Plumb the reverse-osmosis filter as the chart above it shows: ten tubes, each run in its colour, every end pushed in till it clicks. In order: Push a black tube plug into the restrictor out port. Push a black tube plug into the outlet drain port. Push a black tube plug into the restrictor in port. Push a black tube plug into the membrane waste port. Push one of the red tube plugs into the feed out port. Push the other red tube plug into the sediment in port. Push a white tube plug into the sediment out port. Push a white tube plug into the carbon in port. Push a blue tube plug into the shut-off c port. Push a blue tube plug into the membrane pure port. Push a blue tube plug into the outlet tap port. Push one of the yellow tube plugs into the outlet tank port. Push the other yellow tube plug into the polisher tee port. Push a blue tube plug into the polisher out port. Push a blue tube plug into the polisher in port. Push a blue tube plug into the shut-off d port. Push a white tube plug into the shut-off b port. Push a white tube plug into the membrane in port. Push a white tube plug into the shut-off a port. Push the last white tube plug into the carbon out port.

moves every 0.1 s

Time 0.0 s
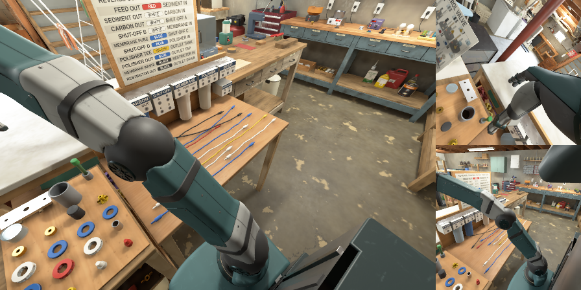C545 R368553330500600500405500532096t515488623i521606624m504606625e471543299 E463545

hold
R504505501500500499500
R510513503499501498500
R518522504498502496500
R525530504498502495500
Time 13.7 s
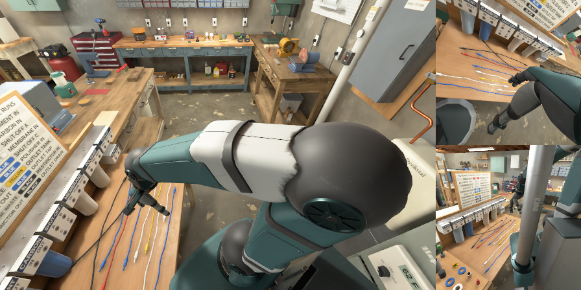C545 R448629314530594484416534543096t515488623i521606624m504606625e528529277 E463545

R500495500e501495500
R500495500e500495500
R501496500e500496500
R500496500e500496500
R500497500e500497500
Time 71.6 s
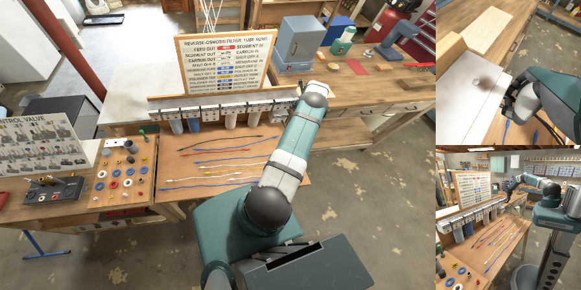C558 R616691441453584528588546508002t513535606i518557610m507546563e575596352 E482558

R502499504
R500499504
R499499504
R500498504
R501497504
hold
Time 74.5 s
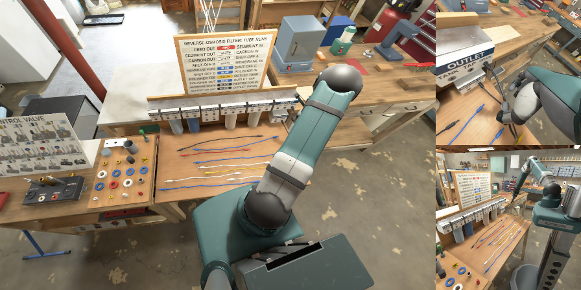C558 R611685413467594510584524548018t516524606i517570608m506544574e573565340 E482558

R470527500498470486500
R470529507499470485500
R471529509499471485500
R471528509499472485500
R471528510499472484500
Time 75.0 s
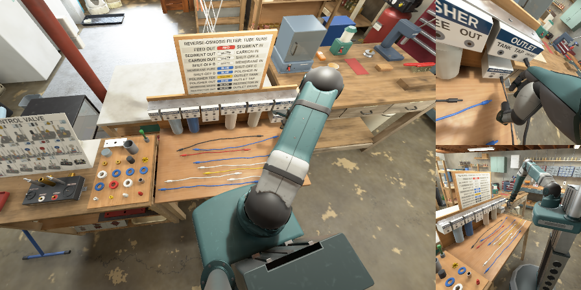C558 R599698415489599498557508582018t516524606i517570608m506544574e568571346 E482558

R470529510500471484500
R469529509500472483500
R470529508500472483500
R471528508500473483500
R472527507500475483500
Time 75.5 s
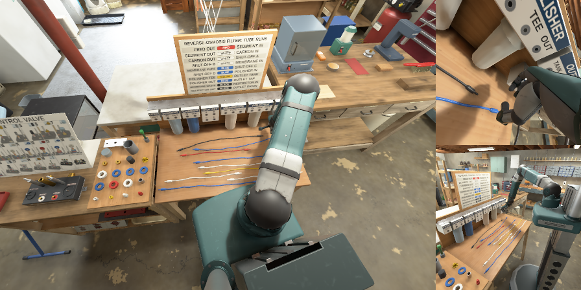C558 R586713419521598499510499599018t516524606i517570608m506544574e561582354 E482558

R474525506501477484500
R477522506501480486500
R481518505501484488500
R484516504501487491500
R486514503501491494500
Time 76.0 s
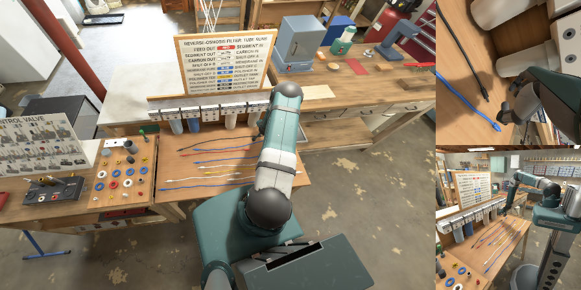C558 R575724422543590511475500597018t516524606i517570608m506544574e555592359 E482558

R488512503500494496500
R492508502500497498500
R495504501
R498501501500499500500
R499500500
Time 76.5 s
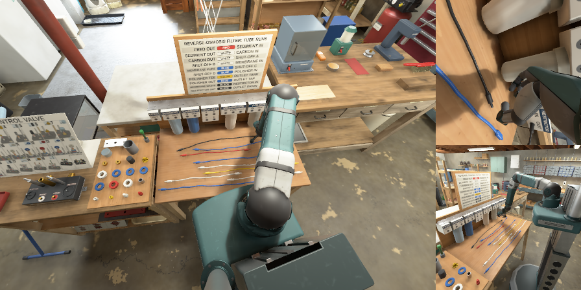C558 R572727423545588514470500595018t516524606i517570608m506544574e553596361 E482558

R499500500500500500500
hold
R500500500
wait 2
R502510500500500499500t501505500i501495500
R503520501501499498500
R503527502501498498500i501495500
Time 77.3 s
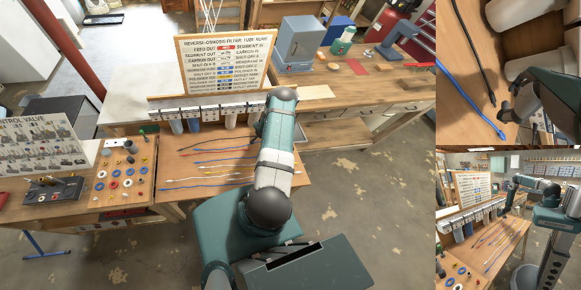C558 R573731424545588514470500595014t517527606i518567608m506544574e554600361 E482558

R503528502501498498500i500495500
R502524500i500495500
R500518499t500497500i501495500
R499510500t500496500i501495500
R499504500500500500500i501495500
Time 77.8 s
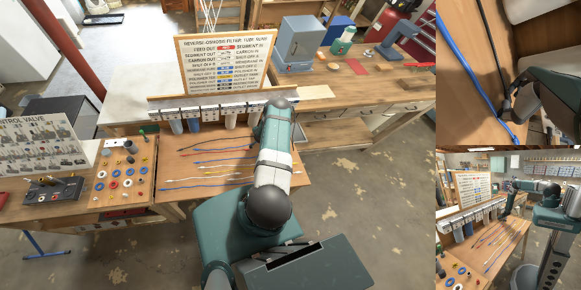C558 R574741424547587516468500595010t517527606i518560608m506544574e554611362 E482558

Ri500495500
Ri500495500
Ri500495500
Ri501496500
Ri501496500
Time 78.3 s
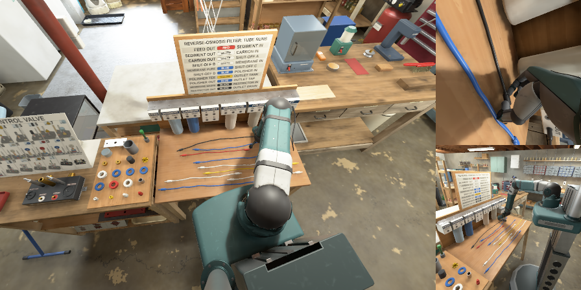C558 R574741424547587516468500595009t517525606i519554607m506544574e554611362 E482558

Ri500498500
Rt501507498i501495497m500500499
Rt501515495i502489493m500500497
Rt502520492i504484489
Rt502518491m500500497
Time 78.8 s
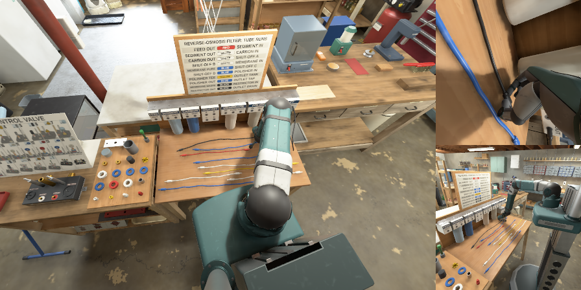C558 R574741424547587516468500595004t517530607i519554607m506544572e554610362 E482558

Rt502518490i504482488m500500497
Rt502518489i504481487m500500497
Rm500500497
hold
Rm500500497
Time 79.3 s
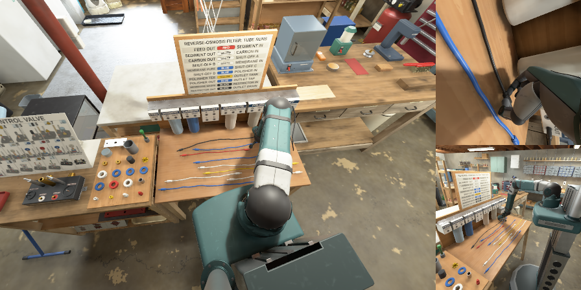C558 R574741424547587516468500595003t518531608i519554609m506544568e554610362 E482558

hold
Rm500500497
R501502500
R501493500500499499500m500501498
R501483500499498498500
R500479498497495496500t501515489i504481487m500501498
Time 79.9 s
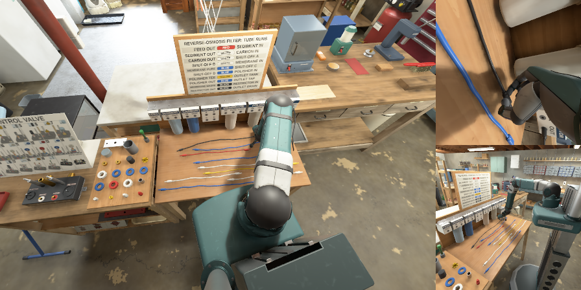C558 R574737424548586516466502594003t518531608i519554609m506545564e554607361 E482558

R500481495493491492500t501511492i503485490
R501484491490486489500t500506494i502488493m500501498
R504484487488483487500i502489493m500500499
R511485484486481485500
R521486484485479484500t500508494i502487492m500500501
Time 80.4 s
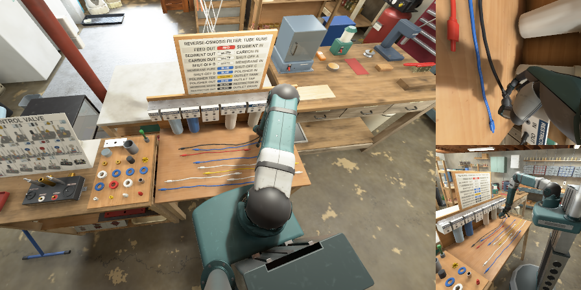C558 R577728418562577515445529578003t518532608i521554609m506545562e554596360 E482558

R529488488483477484500t500509493i501485490m500500501
R533489491482476485500t501511492i502484489
R535489494482475486500t500513490i504482487
R537490496483474487500t500515489i504481486
R535492504483474489500t500516488i505480485
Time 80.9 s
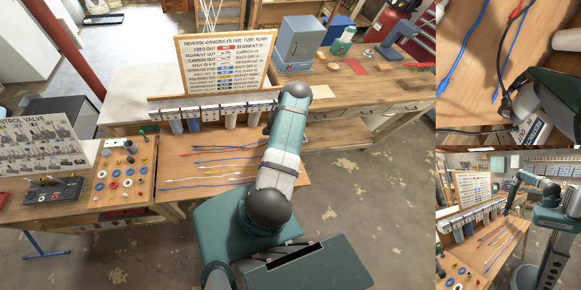C558 R594722415572565524431563535003t519532608i519554609m506545562e561590357 E482558

R530494512484474491500t500516489
R522498517486475493500t499514490i504481486
R513501519489477495500t499515490
R506502518491481497500t499513491i504482488
R502502517493484498500
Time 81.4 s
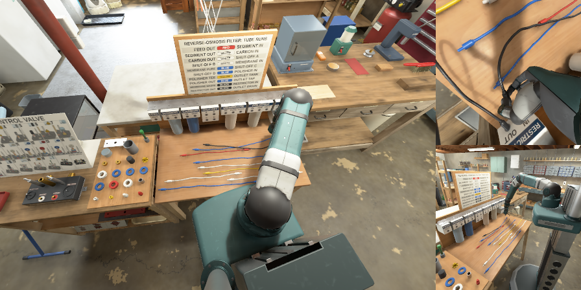C558 R602722424565565538432573492003t519532608i519554609m506545562e564597357 E482558

R500503518496489498500t498508494i503486491m500500499
R499503518499494499500t498505495i503489493
R498503513
R499502507
hold
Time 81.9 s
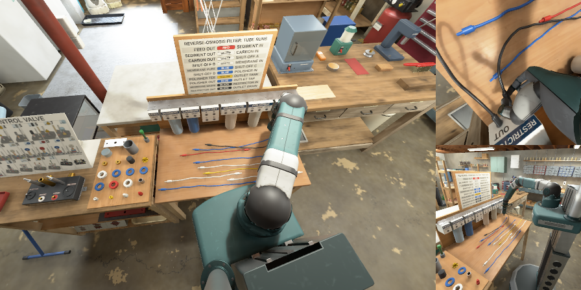C558 R601723431563566542433573485003t519532608i519555609m506545562e563604358 E482558

hold
hold
R499500500500499500500
hold
hold
hold
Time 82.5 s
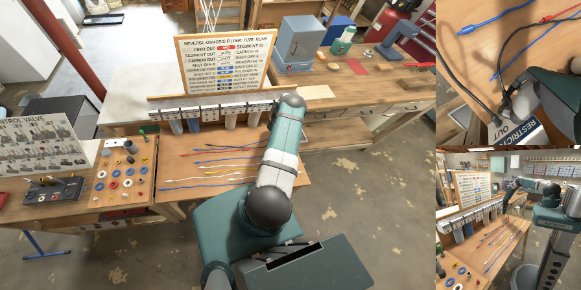C558 R601723431562565543434573485003t519532608i519555609m506545562e563604358 E482558

R500500501497497501500
R500500503494495501500t497505495m500500501
R499501504492493501500
R499501504493493501500
R500500502495495501500
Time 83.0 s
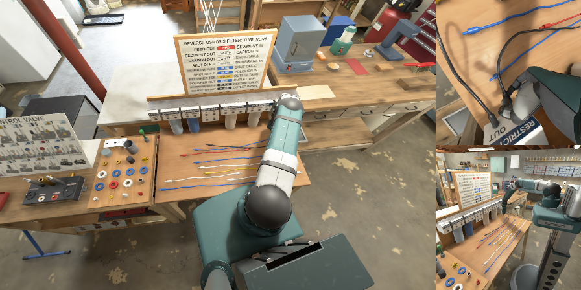C558 R600724432558570541434570472003t518532608i519555609m506545562e563609359 E482558

hold
R500500500500500500500
hold
R500500500
hold
hold
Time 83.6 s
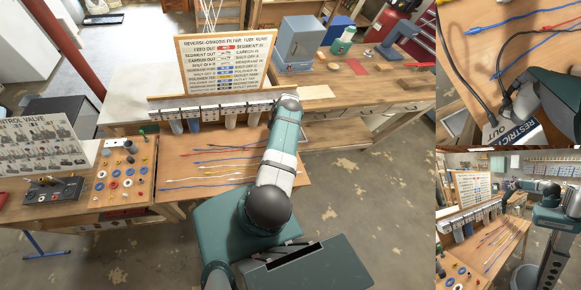C558 R601724432557571541434570470003t518532608i519555609m506545562e563610359 E482558

R500500502502503500500
R499500504504506500500t498504496i503487492
R499500506t498505495i503486491
R499500507t499504496i503487492
R499500507
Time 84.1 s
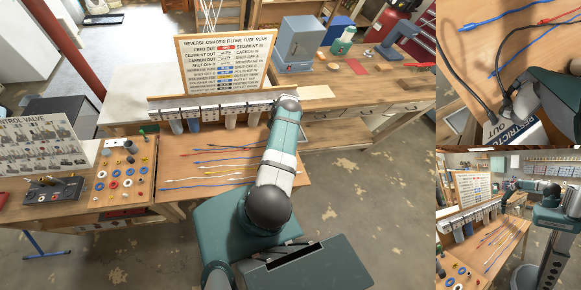C558 R600724435559570541433571476003t518532608i519555609m506545562e563611359 E482558

R499500507500499500500
hold
R500500502
Rt498506495i503486491
Rt498508494i503484489
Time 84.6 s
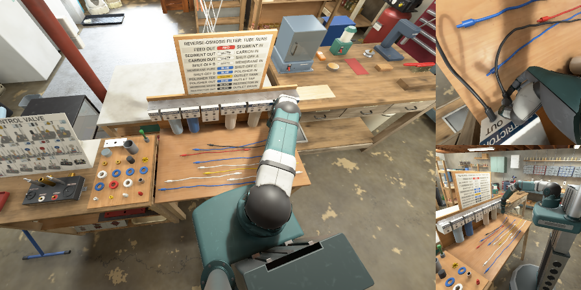C558 R600724436559570541433571476003t518532608i519555609m506545562e562613359 E482558

R500500501t499510493i504483488
Rt499511493i504482487
Rt499513491i504481485
R500500501501499499500t499515490i505479484
R500500502503497498500
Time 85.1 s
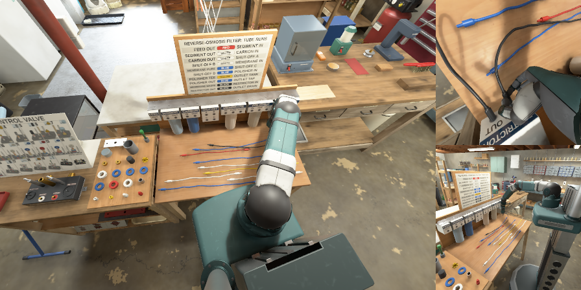C558 R600724436559569542434571476003t518532608i519554609m506545562e562613359 E482558

R500500502505496497500
R500500502505496497500
R499499502504496498500
hold
hold
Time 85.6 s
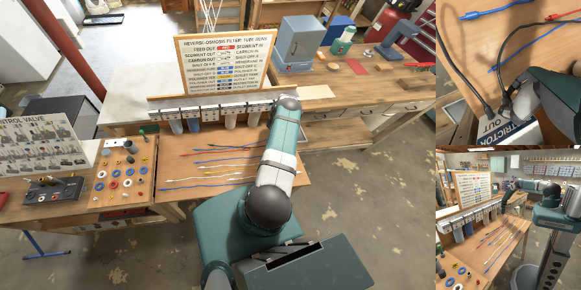C558 R600724437559564549438575477003t519532608i519554609m506545562e562609359 E482558

R500499502
hold
R500498503
R499497504
R499496505
